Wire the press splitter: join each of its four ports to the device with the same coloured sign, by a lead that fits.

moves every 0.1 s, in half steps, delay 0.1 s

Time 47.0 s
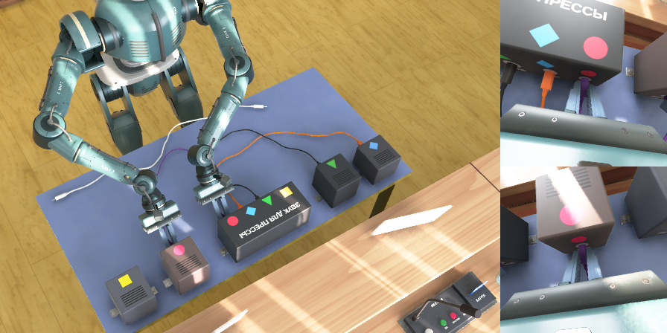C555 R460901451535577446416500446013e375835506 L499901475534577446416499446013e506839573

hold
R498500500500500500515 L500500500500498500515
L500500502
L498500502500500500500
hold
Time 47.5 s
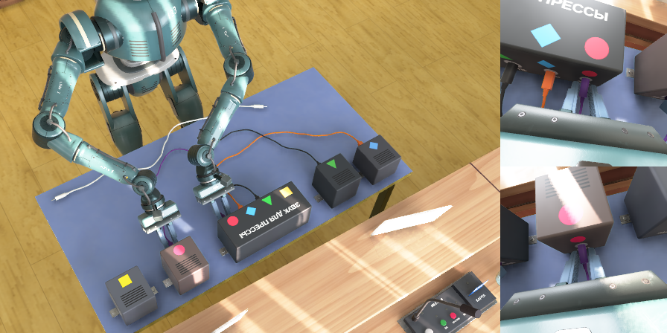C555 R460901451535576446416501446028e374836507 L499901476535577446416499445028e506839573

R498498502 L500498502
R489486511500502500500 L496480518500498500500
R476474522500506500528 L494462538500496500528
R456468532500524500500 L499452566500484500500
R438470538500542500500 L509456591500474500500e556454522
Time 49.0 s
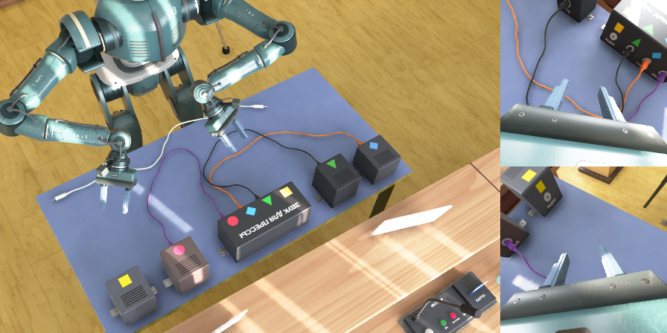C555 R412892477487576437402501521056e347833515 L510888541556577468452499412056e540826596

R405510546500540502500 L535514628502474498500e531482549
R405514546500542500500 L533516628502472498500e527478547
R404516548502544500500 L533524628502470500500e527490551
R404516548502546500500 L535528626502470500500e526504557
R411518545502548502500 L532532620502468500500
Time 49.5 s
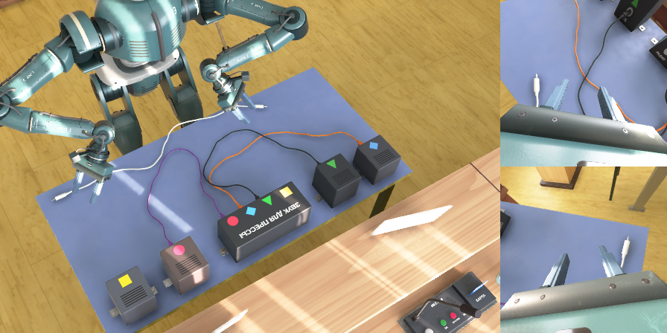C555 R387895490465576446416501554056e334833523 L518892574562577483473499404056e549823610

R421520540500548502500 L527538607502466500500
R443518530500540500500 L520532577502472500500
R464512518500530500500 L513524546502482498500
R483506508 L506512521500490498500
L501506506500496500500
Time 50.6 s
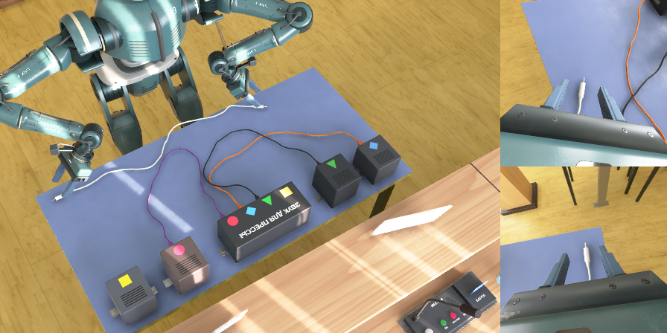C555 R369899499447576463443500582056e328833528 L525900598564577500499500400056e554830623

R488540499502510500500 L504536500
R492546499 L504542500
R498542500500504500500 L500540500
R500530500 L500530500
R500518500 L500516500
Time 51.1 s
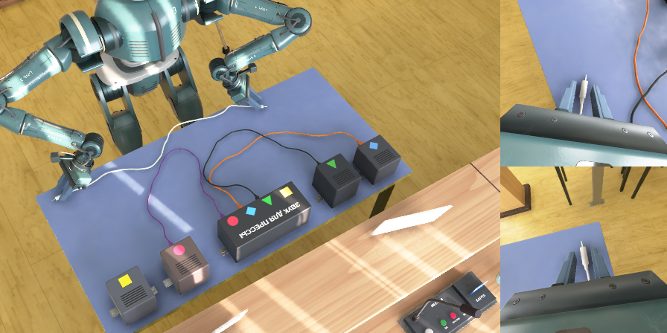C555 R367909499444576467449500586028e330835526 L525909598564577500499500400028e553835622

hold
hold
R500508500502498498472 L498504500500498500472
hold
L500504500
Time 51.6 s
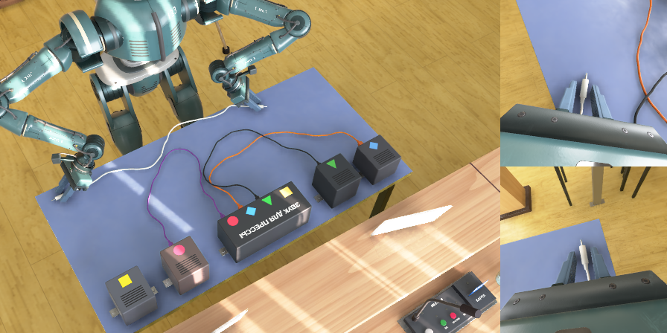C555 R367910499444576466449501586027e331836526 L525910598565576500500500400023e553836621

hold
hold
hold
R498506502 L502500498502502502500
R502490496502494500500 L503486490502504502500
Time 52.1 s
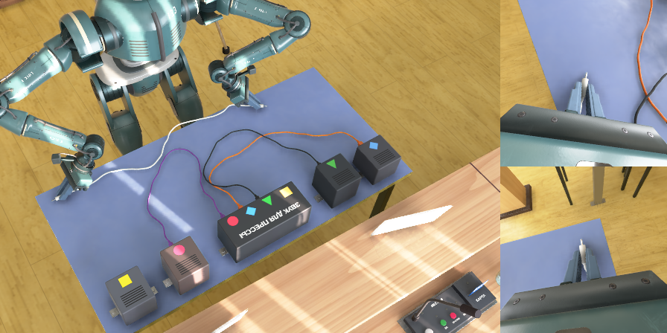C555 R368910498445576466449501586010e331836526 L525910598565576500500500400010e553836621

R509472489502486500500 L502466480500508500500
R519454474502472500500 L502454466500518500500
R528452463500458500500 L501452450500526500500
R537458452500452500500e489490511 L503458434500530500500e497454488
R546466446500450500500e494482503 L502466422498532500500e492456485
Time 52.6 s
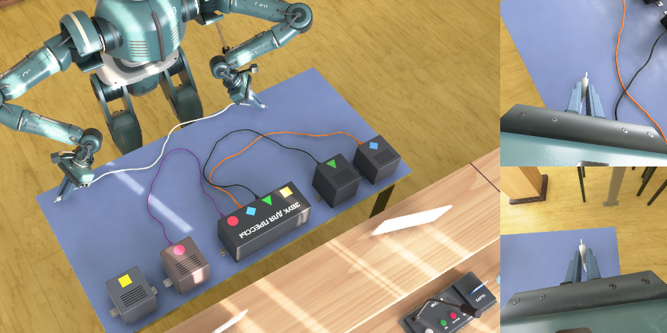C555 R372901493454577455430500571010e328833528 L526901589563577491485500401010e553829622

R551476439500450500500 L503474412498532500500
R557480432498450500500 L504480404500532500500
R562488428500450500500 L503486396500532500500
R564490422498450498500 L503490390500530500500
R565496420498450498500 L506494386498530500500
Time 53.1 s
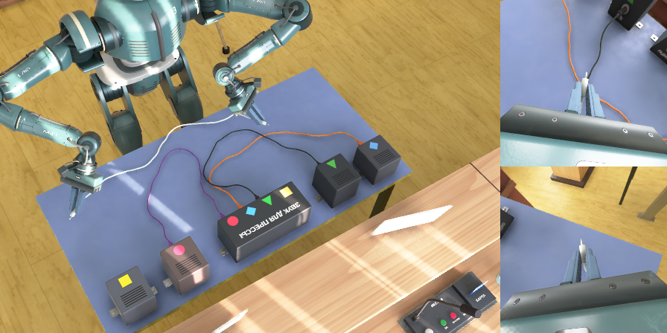C555 R386896475478577440406500534010e329831527 L527895565558577473458500409010e551821616

R567500418500448500500 L508498384498532500500
R569506419500448500500 L510504386500532500500
R569508419500450500500 L510508386500532500500e481498466
R565512420500450498500e535498473 L510512388500532502500e481500466
R562512422500450498500 L511512395498532502500e483506470
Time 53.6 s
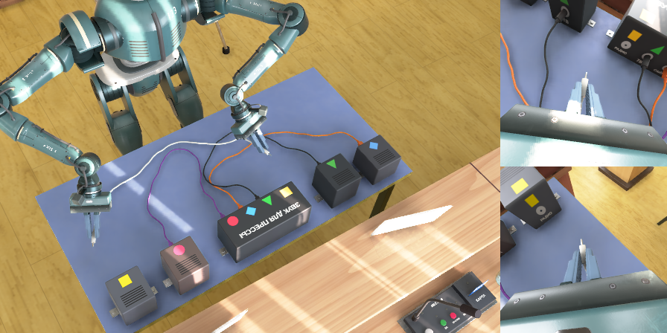C555 R404897454507577436401500489010e335832522 L529896535549576458434500425010e547819608

R560514426500450498500 L514514401498532502500e483510470
R555516433500452500500 L517516411500530500500e485514474
R542512448500460500500 L515512433500524500500e488510481
R526510466500472500500 L510512459500518500500
R512504483498486498500 L506506481
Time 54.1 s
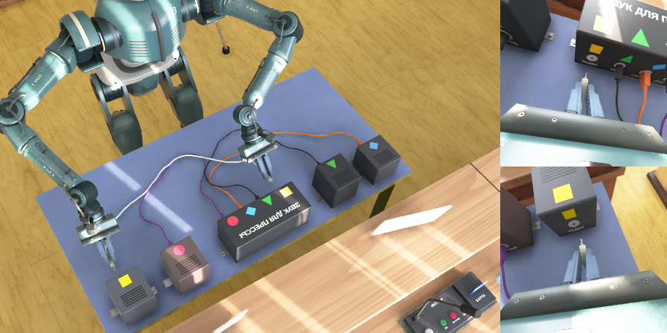C555 R417900437532577444413501451010e346832515 L533898512537577447418500443010e543821600

hold
R500500500500500500500
hold
R500500500
R502502498 L502502498
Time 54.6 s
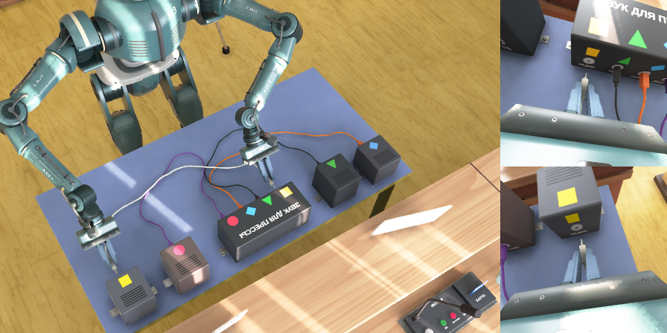C555 R418900436535576445415501448010e348832514 L533899511535576446416500445010e542821600

R511502491500498500500 L507506487500500502500
R520502482500496500500 L513510475
R520502478500496500500 L515508473
R514500479 L512504477
R510498483 L510498483
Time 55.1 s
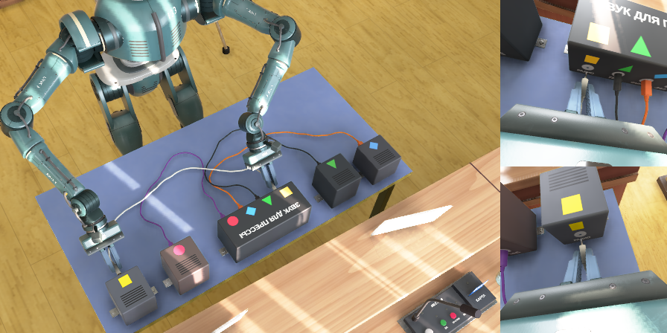C555 R422901432536576446416501446010e352833512 L536901506535577446416499445010e541823598

R510498485 L510498485
R509500487 L509500487
R507500487 L507500489
L505498492
hold
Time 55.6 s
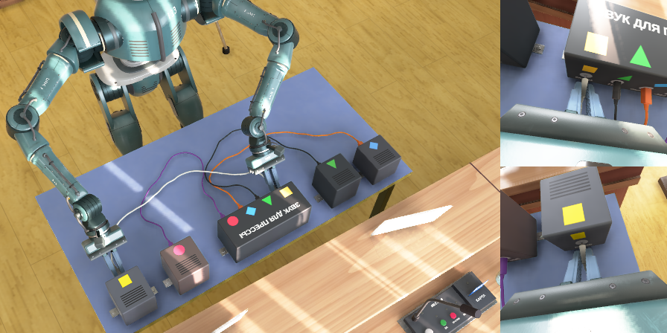C555 R424901429536576446416501445010e356834511 L538901503534577446416499445010e539824596

R500498498
hold
R502498496 L502498496
R507500489498500500500 L507500489498502498500
R512500479 L514500479496502498500
R517502472496500498500 L517502474
R519502470494500497500 L519502470494500497500
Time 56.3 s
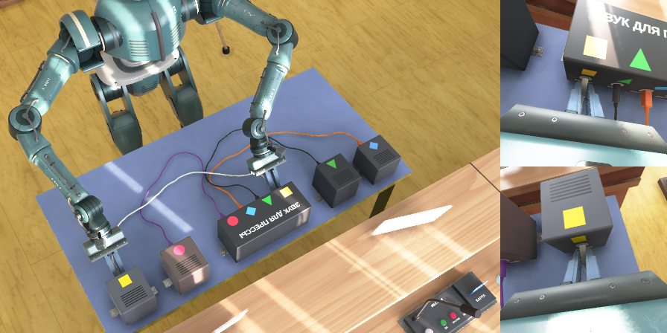C555 R425901428535577446416501445010e359835510 L539901502534577446416499446010e538825595

R519502468 L521502468
hold
hold
R508502485496500498500 L509500487496502498500
R500500498 L502500500498502498500
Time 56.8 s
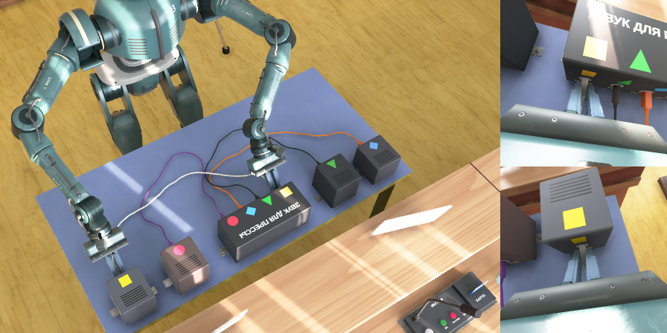C555 R425901428535577447416500445010e360835510 L539901502534577446416499445010e538826594

R498500502498500498500 L500500502
R500500500 L500500502498500500500
hold
hold
hold
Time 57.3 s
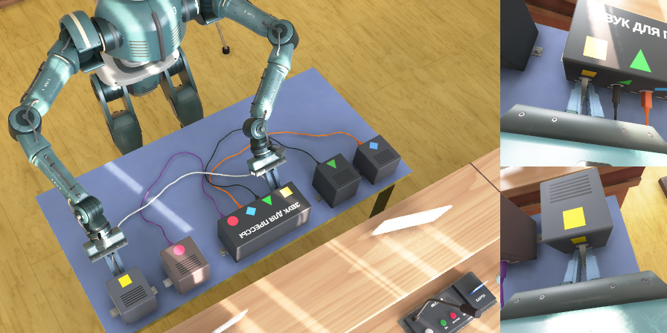C555 R425901428536576446416501445010e358834510 L539901502534576445416499446010e539825595

hold
R500500500500500500518 L500500502500500500518
hold
hold
hold
hold
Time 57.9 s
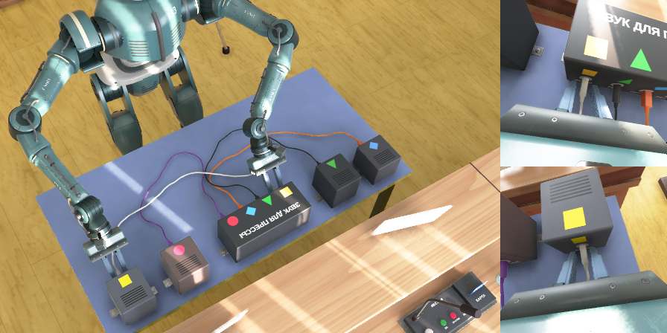C555 R425901428536576446416501445028e358834510 L539901502534576445416499446028e539825596

hold
R495492506 L498490504
R491474513 L493472513
R483452526500500500528 L483452526500500500528
R476436540e446466520 L474438539e515450528
R469432549 L469432549
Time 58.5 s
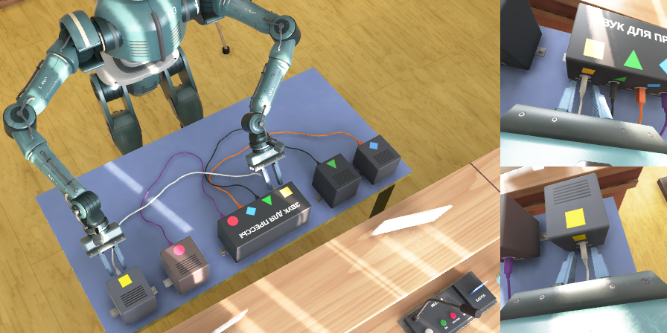C555 R423896431536576446416501445030e353832512 L537895505534576445416499446028e541821598

R464434555 L466434555
R462438556 L464438557
R462440558 L462440558
R466450553 L464448553
R474462541 L474462541
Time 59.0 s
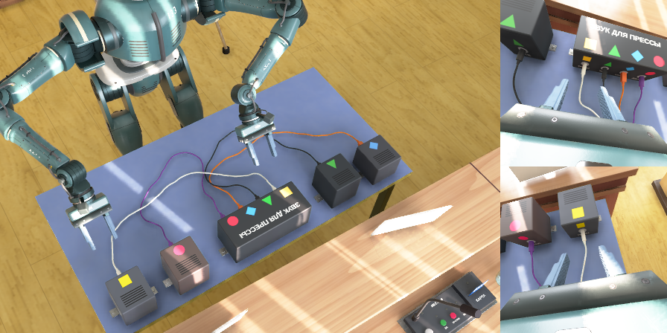C555 R413877446536576446416500445056e334826523 L527877520534576445416499446056e546807610

R483478524 L485480527
R493492511 L493492511
hold
L500500498
hold
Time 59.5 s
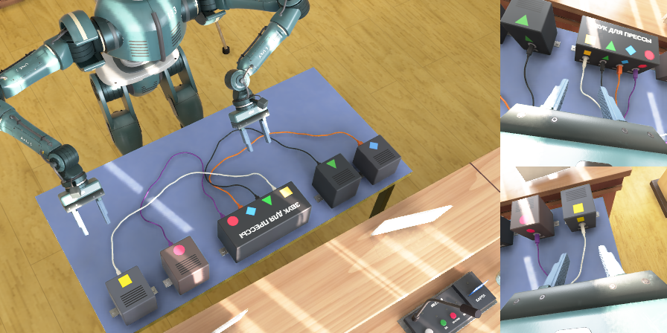C555 R409873451536576446416501445056e331826526 L524873525534576445416499446056e546806612

hold
hold
L498500500
hold
hold
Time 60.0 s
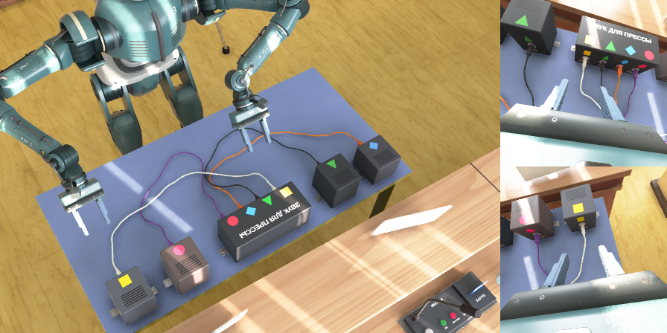C555 R410873451536576446416501445056e331826526 L524873525534576445416499446056e546806612

hold
hold
hold
hold
hold
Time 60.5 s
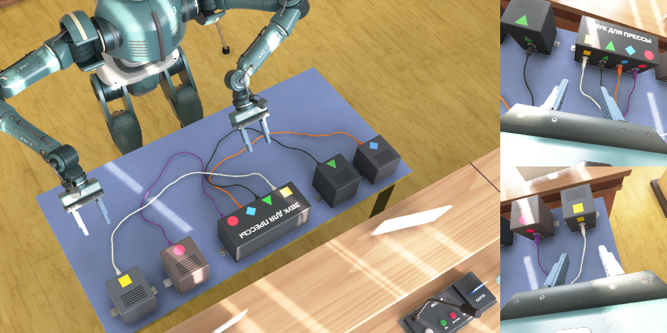C555 R410874451536576446416501445056e331826526 L524873525534576445416499446056e546806612

done
